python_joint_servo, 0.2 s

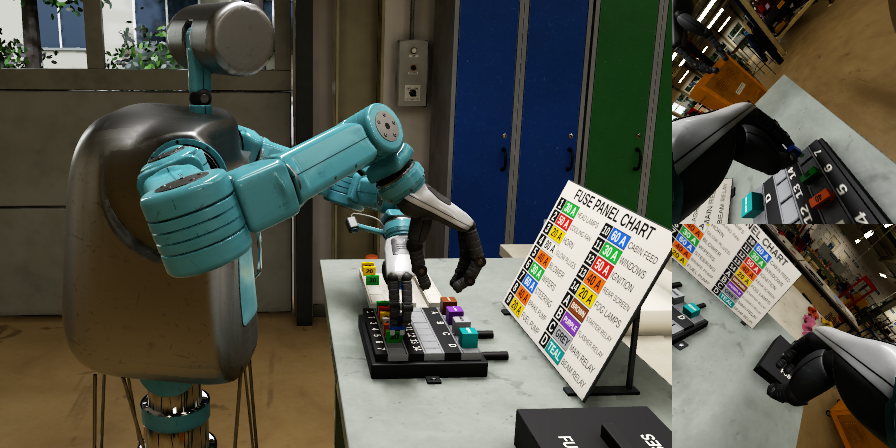R joints 119 83 -94 133 -104 78 -129, 417 -327 245, 0 0 -100, 100 1 0, 27, tips 15 26 124, 21 68 126, 4 68 125. L joints 75 18 -78 103 77 -58 -10, 394 -84 99, 0 -8 -100, -1 100 -8, 4, tips 15 -37 124, 21 -57 125, 4 -56 125. Torso joints 317. Base. Camera 219 -1284 559, 6 97 -24, 100 -6 1
right.servo_j([2.072, 1.456, -1.634, 2.325, -1.812, 1.354, -2.254])
right.gripper.move(0.027)
right.move_thumb(0.015, 0.026, 0.124)
right.move_index(0.021, 0.068, 0.126)
right.move_middle(0.004, 0.068, 0.125)
left.servo_j([1.301, 0.309, -1.359, 1.791, 1.342, -1.009, -0.176])
left.gripper.move(0.004)
left.move_thumb(0.015, -0.037, 0.124)
left.move_index(0.021, -0.057, 0.125)
left.move_middle(0.004, -0.056, 0.125)
torso.move(0.317)
base.move(0.000, 0.000, 0.000)

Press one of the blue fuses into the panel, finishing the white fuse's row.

right.servo_j([2.072, 1.457, -1.634, 2.325, -1.811, 1.353, -2.255])
right.move_index(0.021, 0.067, 0.126)
left.servo_j([1.270, 0.294, -1.378, 1.766, 1.314, -0.984, -0.189])
left.gripper.move(0.000)
left.move_thumb(0.017, -0.052, 0.119)
left.move_index(0.021, -0.048, 0.122)
left.move_middle(0.004, -0.051, 0.123)
